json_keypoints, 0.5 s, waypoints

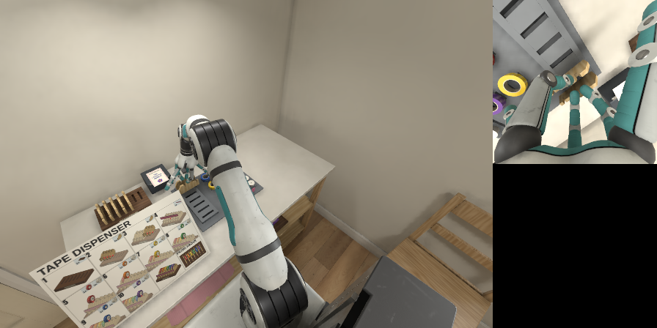R 700 -104 880, 0 26 -97, 100 -1 0, 17, tips 0 -17 146, 113 -36 129, 10 14 146, -10 13 146, -112 -37 130. Base. Camera 5 130 1599, 54 -50 -68, -67 -74 0
{"arm": {"points": [699.9, -135.3, 996.0, 681.5, -104.3, 880.0, 718.8, -104.6, 880.0], "thumb": [0.0, -16.6, 146.3], "index": [112.9, -36.4, 129.0], "middle": [10.2, 13.5, 146.4], "ring": [-9.8, 13.1, 146.0], "little": [-112.4, -36.7, 129.5]}, "base": [0.0, 0.0, 0.000]}

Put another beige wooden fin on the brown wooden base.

{"arm": {"points": [698.6, -134.5, 970.7, 680.2, -103.6, 854.8, 717.5, -103.9, 854.8], "thumb": [0.0, -16.5, 146.2], "index": [113.0, -36.4, 128.8], "middle": [10.3, 13.6, 146.4], "ring": [-9.9, 13.1, 146.0], "little": [-112.6, -36.0, 130.0]}}
